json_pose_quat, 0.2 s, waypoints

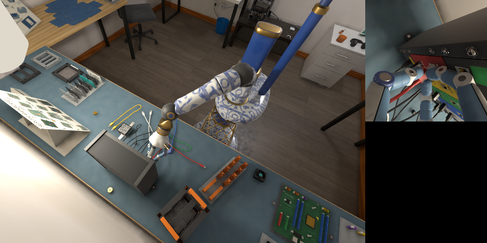R 707 -246 181, 60 -6 -80, 35 -88 32, 9, tips 0 -14 145, 8 4 144, -13 7 146. Base. Camera 905 -46 953, -49 -18 -85, -44 89 7
{"arm": {"position": [0.707, -0.246, 0.181], "rotation": [0.103, 0.922, 0.224, 0.299], "gripper": 0.009, "thumb": [0.000, -0.014, 0.145], "index": [0.008, 0.004, 0.144], "middle": [-0.013, 0.007, 0.146]}, "base": [0.000, 0.000, 0.000]}

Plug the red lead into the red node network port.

{"arm": {"position": [0.711, -0.246, 0.180], "gripper": 0.000, "thumb": [-0.001, -0.008, 0.143], "index": [-0.001, 0.001, 0.139], "middle": [-0.004, 0.001, 0.142]}}
